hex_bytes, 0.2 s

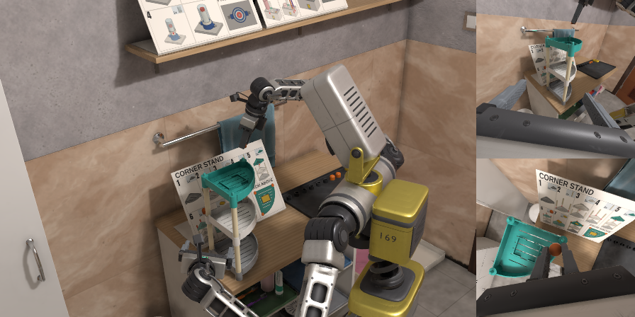R -23 758 1529, -32 94 12, 35 0 94, 23. L -131 878 1123, 5 24 97, 98 17 -10, 110. Base. Camera 1171, -3 47 88, 100 6 0

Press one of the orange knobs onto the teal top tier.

90F5F587C842815730FF4800800800800800800000800800800
